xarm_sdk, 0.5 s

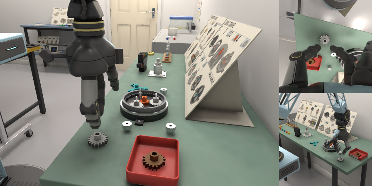R 550 -133 82, 0 2 -100, -9 100 2, 28, tips 0 -27 176, 30 124 157, 0 24 178, -30 125 157. Camera 681 -533 313, -7 91 -40, 100 8 1
arm.set_servo_cartesian([549.7, -133.0, 82.2, 178.7, 0.2, -175.1])
arm.set_gripper_position(156)
arm.move_thumb(0.0, -27.1, 175.8)
arm.move_index(30.3, 124.4, 157.3)
arm.move_middle(0.0, 24.2, 178.1)
arm.move_ring(-30.3, 124.7, 156.8)

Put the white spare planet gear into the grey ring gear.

arm.set_servo_cartesian([548.1, -130.9, 82.4, 178.8, 0.1, -174.2])
arm.set_gripper_position(157)
arm.move_thumb(0.0, -26.4, 176.1)
arm.move_index(30.3, 124.1, 157.8)
arm.move_middle(0.0, 24.0, 177.7)
arm.move_ring(-30.3, 124.3, 157.0)
